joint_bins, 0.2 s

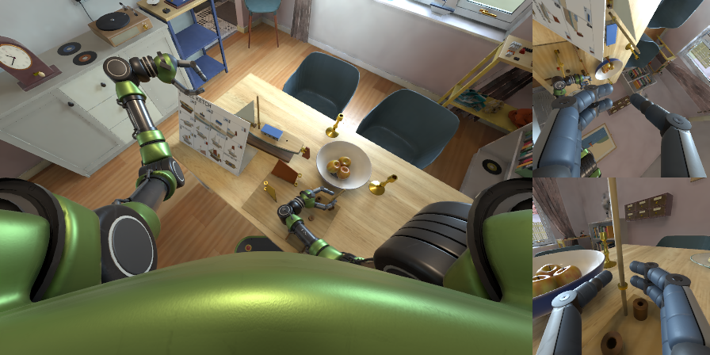R joints -34 -14 74 -94 -83 -150, 348 -313 874, 5 -100 0, -100 -5 0, 24, tips 0 -21 146, 12 20 146, -12 20 147. L joints 23 38 81 83 -84 159, 678 241 1228, 4 -84 -54, 77 -32 55, 24, tips 0 21 145, 12 -20 146, -12 -19 146. Torso joints 707. Base. Head 0 66. Camera 93 1 1689, 41 0 -91, 0 -100 0

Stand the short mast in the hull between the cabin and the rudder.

130 127 129 127 130 128 48 128 128 128 128 128 128 128 128 128 128 128 128 128 128 128 47 128 128 128 128 128 128 128 128 128 128 128 128 128 128 128
